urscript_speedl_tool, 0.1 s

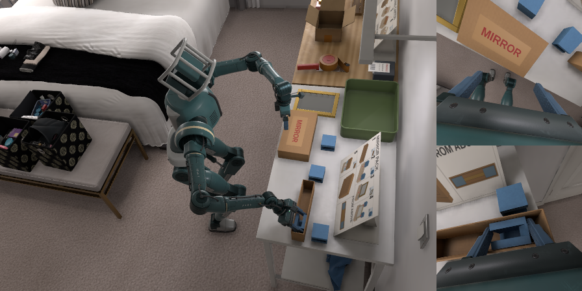R 105 1645 788, 64 75 -19, -30 1 -95, 73. L 85 1485 1276, 0 100 0, 0 0 -100, 110. Base. Camera 2491, -13 78 61, 99 17 0

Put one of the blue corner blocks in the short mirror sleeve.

speedl(in_tool([0.000, 0.000, 0.000, 0.00, 0.00, 0.00]), a=5) # right
rq_move(60) # right
speedl(in_tool([0.000, 0.000, 0.000, 0.00, 0.00, 0.00]), a=5) # left
rq_move(0) # left
set_base([0.000, 0.000, 0.00])
